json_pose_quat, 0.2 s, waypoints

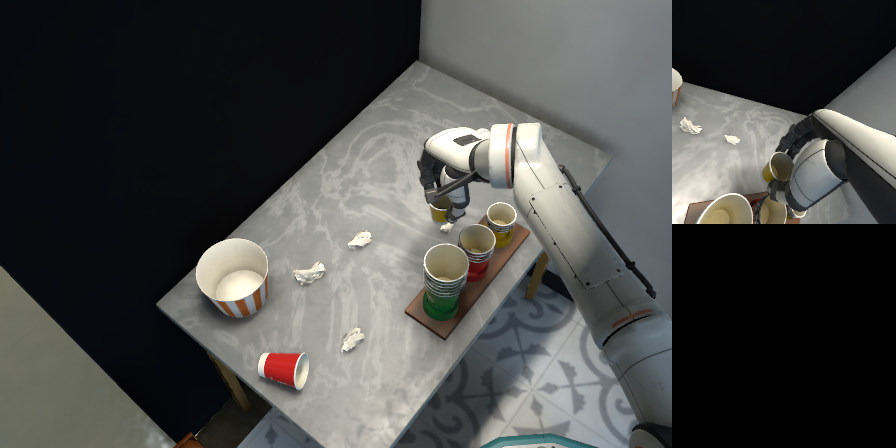R 538 -254 225, 2 1 -100, 87 -49 1, 44, tips 21 32 177, 34 98 178, 9 98 178, -14 58 89, -30 56 80. Base. Camera 179 341 1152, 42 -38 -82, -74 -66 -7
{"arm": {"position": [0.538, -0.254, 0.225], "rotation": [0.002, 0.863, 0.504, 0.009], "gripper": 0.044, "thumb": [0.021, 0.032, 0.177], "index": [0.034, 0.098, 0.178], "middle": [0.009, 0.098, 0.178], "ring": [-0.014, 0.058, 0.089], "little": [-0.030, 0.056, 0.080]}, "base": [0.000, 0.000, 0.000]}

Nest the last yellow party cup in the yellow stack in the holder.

{"arm": {"position": [0.516, -0.302, 0.231], "rotation": [0.004, 0.868, 0.497, 0.003], "gripper": 0.029, "thumb": [0.021, 0.035, 0.177], "index": [0.034, 0.097, 0.178], "middle": [0.009, 0.096, 0.178], "ring": [-0.015, 0.058, 0.089]}}
